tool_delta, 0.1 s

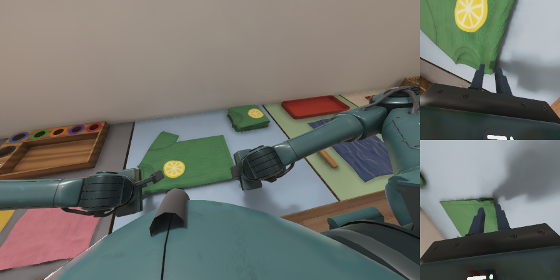R 101 455 249, -8 92 38, 19 39 -90, 24. L -221 457 184, -9 92 37, 20 38 -90, 24. Base. Head -12 48. Camera 506, 0 74 67, 100 0 0

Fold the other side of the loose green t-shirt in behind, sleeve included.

R500495488490500500500 L500494488490500500500 B500500500
